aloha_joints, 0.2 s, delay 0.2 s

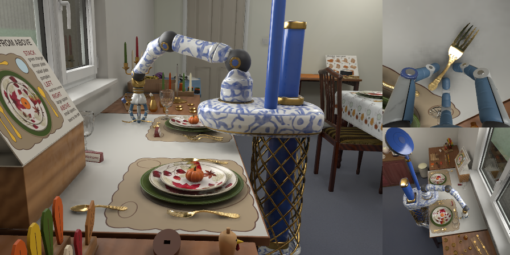R joints 20 71 -29 64 36 53 27, 544 -340 15, 1 0 -100, 16 -99 0, 31, tips 0 -24 147, 20 12 147, -20 11 147. Torso joints 560. Base. Camera 268 1506 457, -1 -97 -25, -100 0 2
[0.354, 1.242, -0.508, 1.124, 0.624, 0.917, 0.464, 0.22, 0.000, -0.024, 0.147, 0.020, 0.012, 0.147, -0.020, 0.011, 0.147, 0.560, 0.000, 0.000, 0.000]

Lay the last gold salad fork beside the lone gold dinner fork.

[0.352, 1.235, -0.509, 1.130, 0.622, 0.920, 0.465, 0.18, 0.000, -0.020, 0.147, 0.017, 0.010, 0.147, -0.017, 0.010, 0.146, 0.560, 0.000, 0.000, 0.000]
